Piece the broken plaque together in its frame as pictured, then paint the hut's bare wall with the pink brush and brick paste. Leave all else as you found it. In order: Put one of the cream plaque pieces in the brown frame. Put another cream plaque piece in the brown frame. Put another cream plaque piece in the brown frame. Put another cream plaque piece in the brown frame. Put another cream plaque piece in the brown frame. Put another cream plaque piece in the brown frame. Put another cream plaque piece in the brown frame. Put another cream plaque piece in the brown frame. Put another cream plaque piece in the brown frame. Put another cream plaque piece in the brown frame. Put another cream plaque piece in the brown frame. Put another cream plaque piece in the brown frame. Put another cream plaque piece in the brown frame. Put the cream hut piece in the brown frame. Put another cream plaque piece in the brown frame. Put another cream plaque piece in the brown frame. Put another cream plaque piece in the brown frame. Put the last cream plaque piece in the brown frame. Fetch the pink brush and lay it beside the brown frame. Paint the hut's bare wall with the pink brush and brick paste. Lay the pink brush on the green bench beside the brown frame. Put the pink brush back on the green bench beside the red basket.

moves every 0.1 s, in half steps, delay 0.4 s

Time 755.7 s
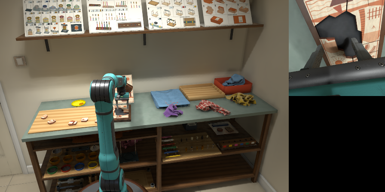C525 R449719656500600500400500496070

R381498451499506502500
R381498451499506502500
R383500452501506503500
R382500454501506503500
R382498454501506503500
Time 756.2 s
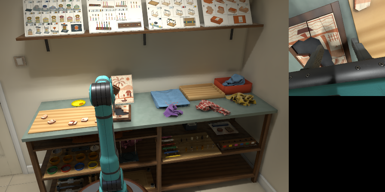C525 R423719646501600500400501500070

R380498453499506502500
R381498451499506502500
R381500451499506502500
R383502452499506502500
R386506454
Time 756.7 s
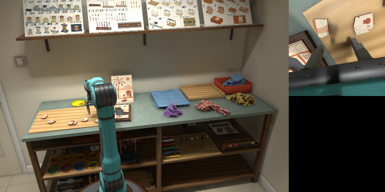C525 R396719635501600500400501505070

R394510457499504502500
R417510467
R444508475501504503500
R471504486
R488502492
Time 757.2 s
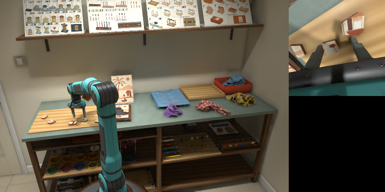C525 R370720624501600500400501509070

R497500498499500502500
hold
hold
R499514497
R499530497
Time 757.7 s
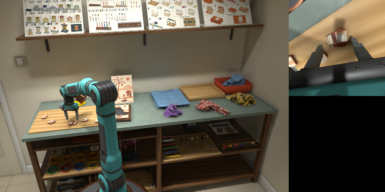C525 R361721620500600500401500511070

R499538497
R501530496
R501516496
R502506497
R501500498
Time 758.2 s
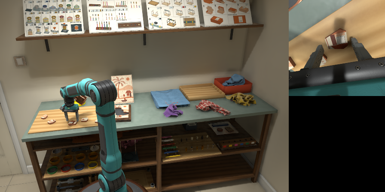C525 R361725621500600500401500511070

hold
hold
R501498498500500500478
hold
hold
hold
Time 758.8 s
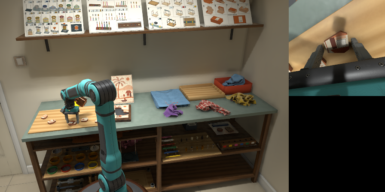C525 R361728620500600500401500511070

R499484497
R501464498
R518444502500498500504
R548438510
R579448521500496500500
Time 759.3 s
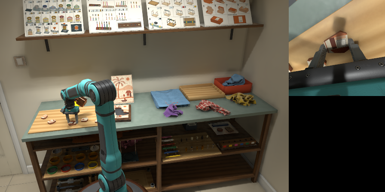C525 R361728621500600500401500511055

R603472529500496500500
R613490531501494498500
R621498531501494498500
R621500531501494498500
R622500532501494498500
